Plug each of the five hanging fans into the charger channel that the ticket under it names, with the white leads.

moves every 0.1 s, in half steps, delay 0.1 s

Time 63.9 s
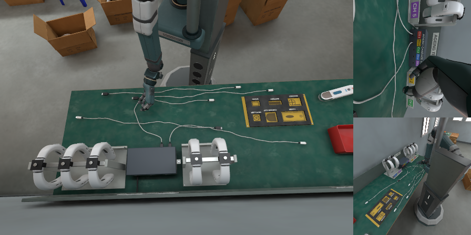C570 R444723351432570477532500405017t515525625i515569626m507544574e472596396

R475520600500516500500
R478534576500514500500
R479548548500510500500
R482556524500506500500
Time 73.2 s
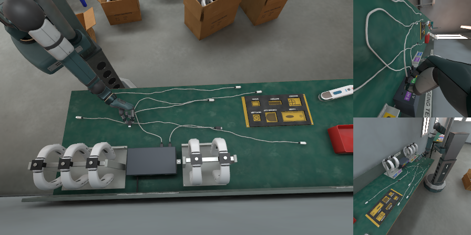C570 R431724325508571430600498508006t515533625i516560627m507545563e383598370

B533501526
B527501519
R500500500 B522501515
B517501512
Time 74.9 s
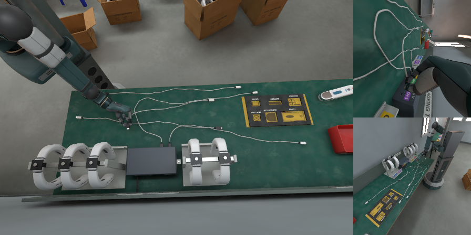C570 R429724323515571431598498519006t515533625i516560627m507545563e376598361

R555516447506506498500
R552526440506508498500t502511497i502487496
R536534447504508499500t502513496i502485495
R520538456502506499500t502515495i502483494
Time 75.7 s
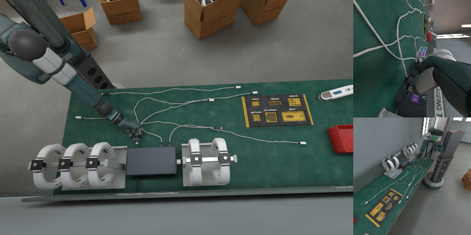C570 R439736304509573433599496509005t515533624i517560626m507545563e378615354

R500508481t501510497i500490497
hold
R499500498500500500500i501489497
hold
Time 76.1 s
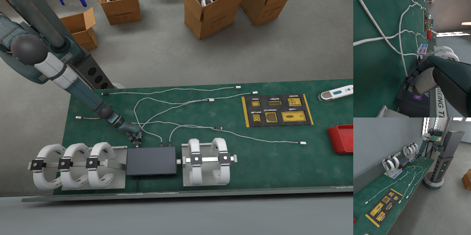C570 R439737301509573433600496508006t515533624i515560627m507545563e378616352

hold
R499500496
R500500492498500501500
R499500490
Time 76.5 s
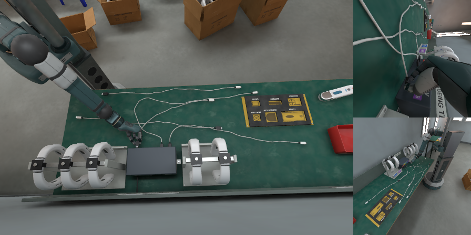C570 R439737301508573432600496508005t515533624i515560627m507545563e377617352

R499498490
R500498492
R500500494500500500500
R498502494
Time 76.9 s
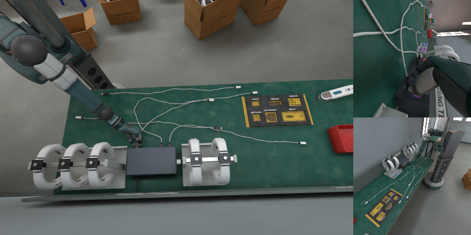C570 R439737299508573432600497508005t515533624i515560627m507545563e377617352

R498500494498500501500
R500500494
R500500494
Rt500512496i502486495
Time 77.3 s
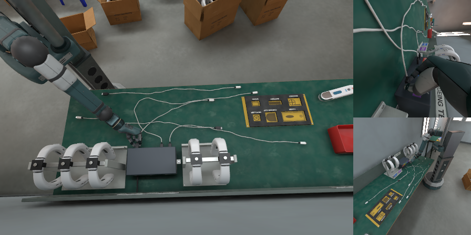C570 R439737298508572431600497508005t516533624i515561627m507545563e377618351

Rt500514496i503484495
Rt500515495i503482494
R499500496t500517494i503480493
Rt501523491i504475489
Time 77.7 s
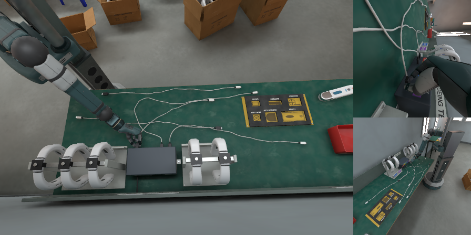C570 R439737298508572431600497508005t516533624i515560626m507545563e377618351

R500500492t503533484i508464481m500500501
R499500490500502500500t503536482i508461478
R499500490t504536482
R501500489
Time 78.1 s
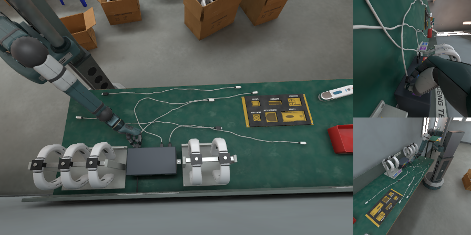C570 R439737297507572431600497507004t516534624i516560626m507545563e377618351

R500500487m500500499
R500502485
R498502486499502498500
R498502486500502500500
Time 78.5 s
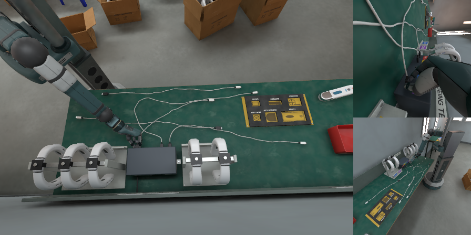C570 R439737295507572431600497507004t516534624i516560626m507545563e376618350

R500500485504502505500
R500500487507502508500
R500502487503502501500
R499502490494502494500
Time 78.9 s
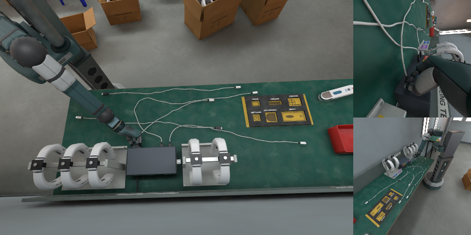C570 R439737295504574433600500506004t517534624i516560626m507545563e376618350

R497502490490500488500
R497504490490500488500
R498502488497502497500
R500500487504502505500
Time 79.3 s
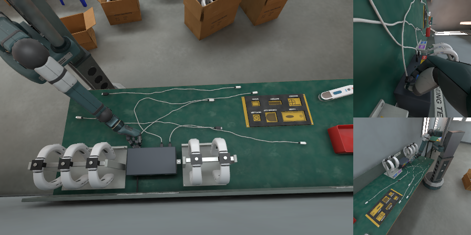C570 R439737295509570430600494507004t516534624i516560626m507545563e377619350

R501500489
hold
R501502489500502500500
hold
hold
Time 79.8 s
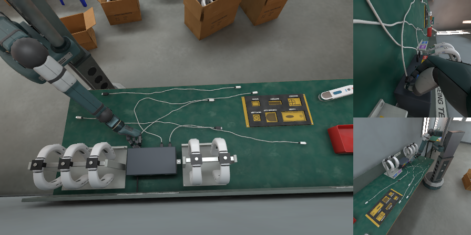C570 R439737295507572431600496506004t517534624i516560626m507545563e376619350

R500500494500500500500
R499500498
R499500503
R500500506500498500500
hold
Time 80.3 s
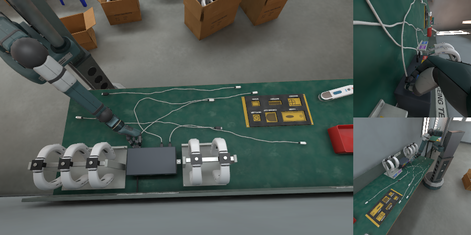C570 R439737296507572431600496507004t515534624i516560626m507545563e376618350

Rt503533484i507465481
Rt504536482i508462478
hold
hold
hold
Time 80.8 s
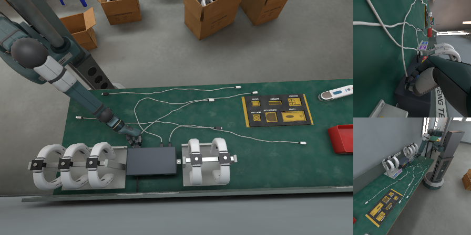C570 R439737296507572431600497507004t515534624i516560626m507545563e377618351

R500500500500500500500t503528488i506470486
Rt501510497i502489497
Rt500499500i500501500
Rt500497500i500503500
Rt500496500i499505500
